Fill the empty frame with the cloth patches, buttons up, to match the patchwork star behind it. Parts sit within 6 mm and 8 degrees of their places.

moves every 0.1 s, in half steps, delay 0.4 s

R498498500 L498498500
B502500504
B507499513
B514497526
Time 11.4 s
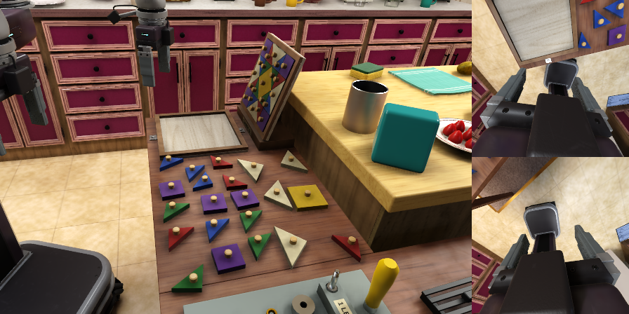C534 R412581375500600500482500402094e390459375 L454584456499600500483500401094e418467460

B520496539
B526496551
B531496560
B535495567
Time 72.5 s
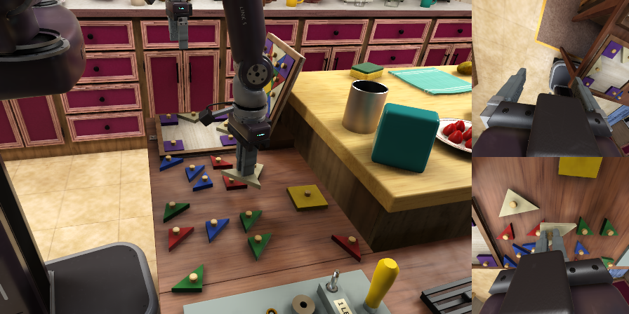C534 R509612406500600499553499415012e485490402 L456583533500600500543500410094e423470506

R447502587502452501500
R449506585502454501500
R451510578502458500500e471510565 Le500504502
R462508563502466500500e475510549
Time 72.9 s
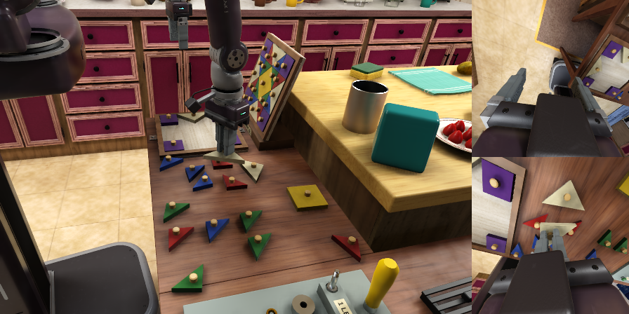C534 R497613425500600499580499440012e478490418 L456583533500600500543500410094e423470506

R474506544502476501500e481510532
R487502522500488502500
R495500505
hold
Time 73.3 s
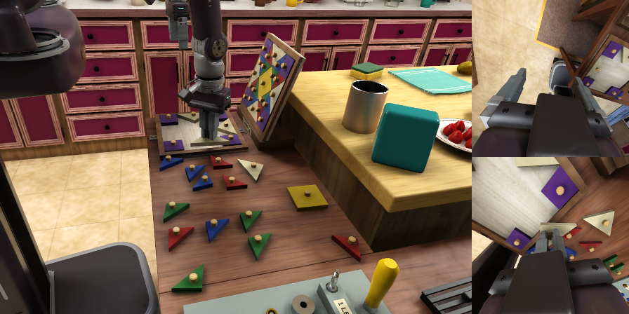C534 R488614441501600500594499466012e472491428 L456583534501600500543500410094e423470506

R500500498
hold
hold
hold
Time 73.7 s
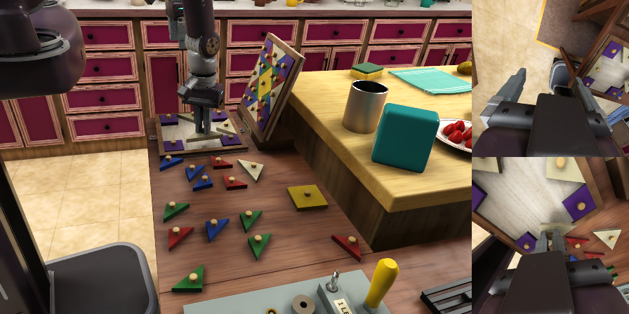C534 R484615447500600500597500477012e470492433 L456584534501600500543500410094e423470506

hold
R499500496
R501500496
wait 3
R497500497500508500500
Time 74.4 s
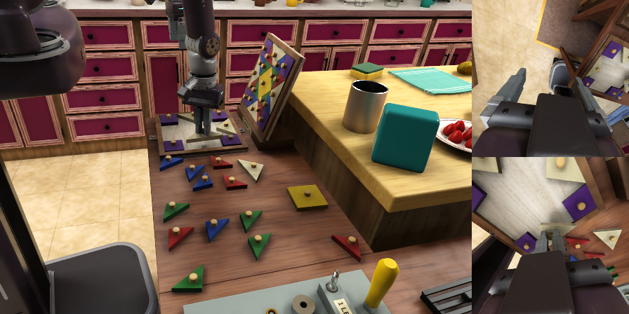C534 R484615447500600500597500477012e470492433 L456584533501600500543500410094e423470506

R497504497500516500500
R497512497
R500518498
R500520498
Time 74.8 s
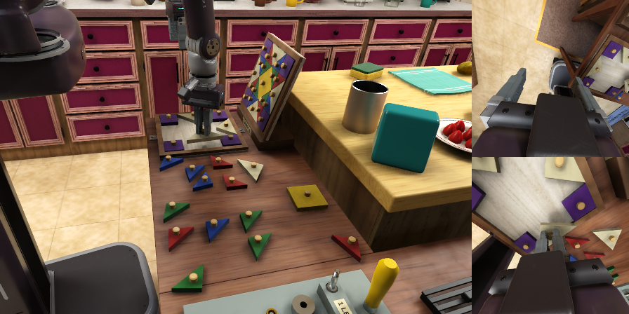C534 R485615447500600500597500476012e470492433 L456584533501600500543500410094e423470506

R500520498
R501516496
R502512493
R501506496
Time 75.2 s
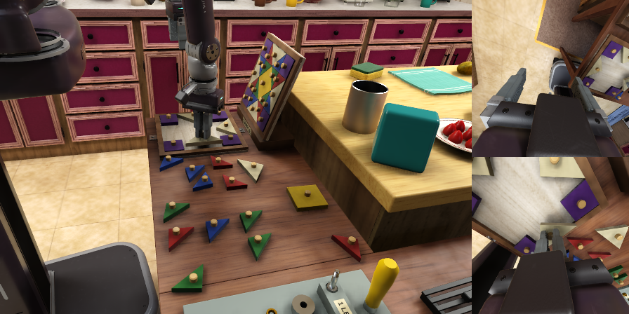C534 R485619447500600500595500470012e471495433 L456584533501600500543500410094e423470506

R499502496
hold
hold
R497502497502500500510
